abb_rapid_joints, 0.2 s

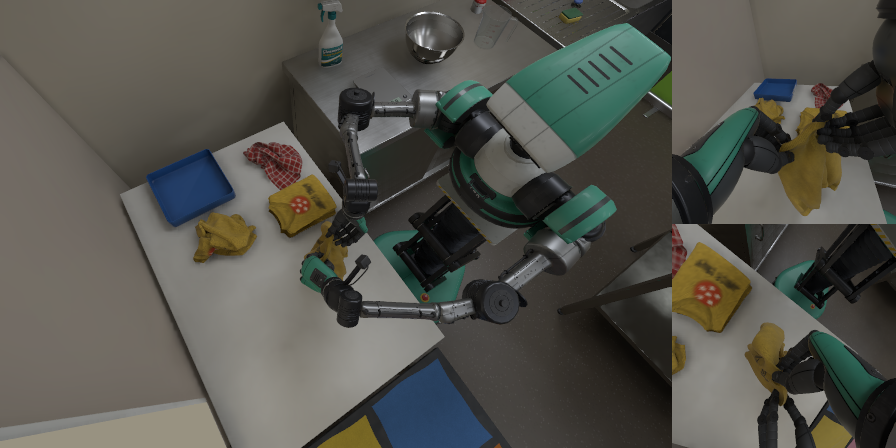R joints 95 36 -76 97 88 -102 -118, 516 -123 1088, 66 -3 -75, -75 3 -66, 0, tips 20 39 125, 20 54 126, 6 48 125, -12 47 122, -28 49 109. L joints 85 9 -71 45 119 -68 -23, 572 -88 1059, -41 -38 -83, -51 85 -13, 1, tips 14 -34 125, 23 -51 126, 1 -51 127, -12 -47 122, -28 -49 109. Torso joints 291. Base. Camera 743 164 1916, -28 -34 -90, -83 55 5
T_ROB_R: MoveAbsJ [94.7,35.9,-75.5,96.8,87.6,-102.5,-117.7], vmax, fine, tool0;
T_ROB_R: g_MoveTo 0.0;
T_ROB_R: Set_thumb [19.6,39.0,125.0];
T_ROB_R: Set_index [20.2,53.6,126.5];
T_ROB_R: Set_middle [5.8,48.3,124.9];
T_ROB_R: Set_ring [-12.3,47.0,121.5];
T_ROB_R: Set_little [-27.5,48.8,109.3];
T_ROB_L: MoveAbsJ [85.3,9.1,-71.0,45.4,119.0,-68.1,-23.0], vmax, fine, tool0;
T_ROB_L: g_MoveTo 1.4;
T_ROB_L: Set_thumb [14.1,-34.4,125.3];
T_ROB_L: Set_index [22.7,-50.8,125.6];
T_ROB_L: Set_middle [1.2,-50.8,126.9];
T_ROB_L: Set_ring [-12.3,-46.5,122.0];
T_ROB_L: Set_little [-28.1,-49.4,108.8];
Set_torso [291.0];
Set_base [0.0,0.0,0.0];

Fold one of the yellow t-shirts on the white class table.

T_ROB_R: MoveAbsJ [95.0,34.0,-75.8,92.4,86.9,-102.3,-120.2], vmax, fine, tool0;
T_ROB_R: Set_thumb [19.1,73.7,107.3];
T_ROB_R: Set_index [19.3,31.8,117.0];
T_ROB_R: Set_middle [4.9,40.1,120.8];
T_ROB_R: Set_ring [-12.5,47.2,121.2];
T_ROB_R: Set_little [-27.4,49.1,109.2];
T_ROB_L: MoveAbsJ [85.7,13.2,-73.6,50.6,119.4,-61.8,-17.7], vmax, fine, tool0;
T_ROB_L: g_MoveTo 0.0;
T_ROB_L: Set_thumb [19.0,-72.1,107.3];
T_ROB_L: Set_index [19.0,-32.6,117.0];
T_ROB_L: Set_middle [4.8,-38.4,120.6];
T_ROB_L: Set_little [-27.9,-49.3,108.7];
Set_torso [292.0];
